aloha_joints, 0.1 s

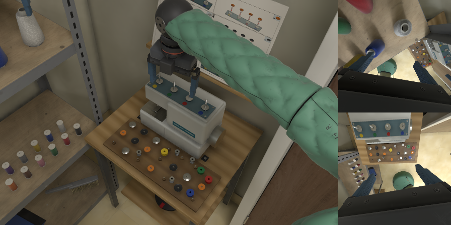R joints 132 58 -125 100 110 -89 66, 758 -435 1114, 0 0 -100, -52 -85 0, 110. L joints 120 14 -104 64 -62 97 -132, 902 -9 1260, 0 0 -100, 0 -100 0, 110. Torso joints 585. Camera 178 -373 1715, 63 -6 -78, -7 -100 2
[2.095, 0.250, -1.812, 1.123, -1.078, 1.696, -2.298, 1.00, 2.303, 1.017, -2.177, 1.740, 1.926, -1.552, 1.152, 1.00, 0.585]

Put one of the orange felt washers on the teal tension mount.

[2.096, 0.252, -1.811, 1.127, -1.078, 1.695, -2.296, 1.00, 2.241, 0.953, -2.161, 1.697, 1.922, -1.497, 1.262, 1.00, 0.585]
